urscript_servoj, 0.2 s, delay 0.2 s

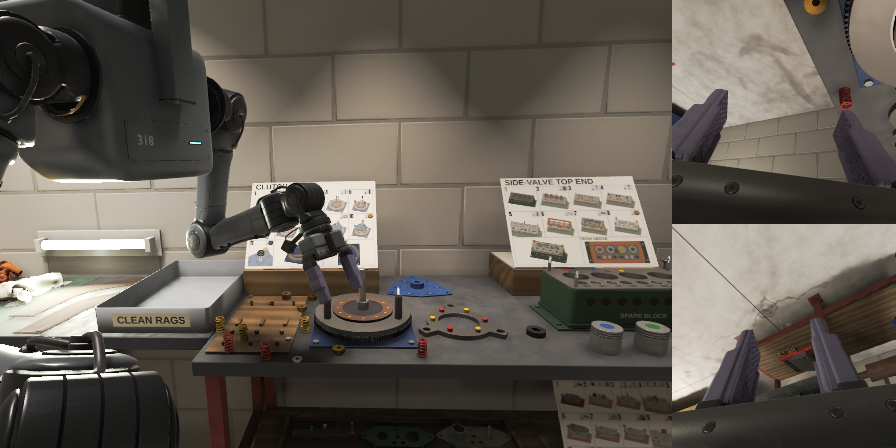R joints -1 25 12 96 25 -101 64, 391 -556 88, -7 -34 -94, 98 -19 0, 46. L joints -17 3 -20 132 0 -87 -5, 381 96 152, 43 -21 -88, 42 91 -1, 94. Torso joints 511. Base. Camera 563 -601 419, -26 95 -18, 97 26 -2
servoj([-0.0227, 0.4374, 0.2027, 1.6830, 0.4355, -1.7668, 1.1242]) # right
rq_move(129) # right
servoj([-0.2926, 0.0487, -0.3564, 2.2972, 0.0034, -1.5118, -0.0952]) # left
rq_move(0) # left
set_torso([0.511])
set_base([0.000, 0.000, 0.0000])

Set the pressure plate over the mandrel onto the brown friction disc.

servoj([-0.0983, -0.0504, -0.1814, 2.0734, 0.0454, -1.5511, -0.1338]) # left
rq_move(109) # left
